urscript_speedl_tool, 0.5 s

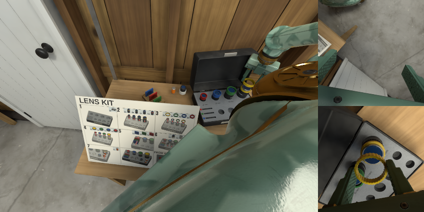R 435 494 491, -1 100 -1, 81 0 -59, 50. L -414 316 -13, 0 100 -1, -91 0 -42, 110. Base. Head -42 55. Camera 1443, 0 82 57, 100 0 0

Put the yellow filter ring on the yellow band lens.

speedl(in_tool([0.009, 0.007, 0.035, 0.00, -0.01, -0.06]), a=5) # right
rq_move(163) # right
speedl(in_tool([0.000, 0.000, 0.000, 0.00, 0.00, 0.00]), a=5) # left
rq_move(0) # left
set_base([0.000, 0.000, 0.000])
set_head([0.00, 0.00])
